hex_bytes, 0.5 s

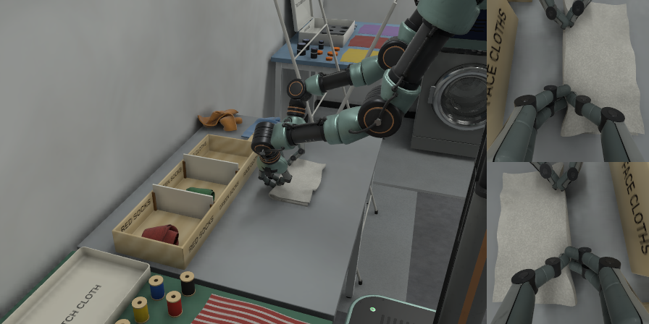R 137 768 1348, -18 87 -47, -92 2 38, 0, tips 0 -6 144, 12 4 145, -12 9 146. L 93 768 1220, 17 87 47, 92 2 -38, 0, tips 0 6 144, 12 -4 144, -12 -8 146. Base. Camera 800, -1 50 87, 100 1 0

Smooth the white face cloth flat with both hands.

804855805800800800DF680071D82D8008CA81E8008B481F7FE7A5804800800800DEF8008D783380074F81F80073E824800800800
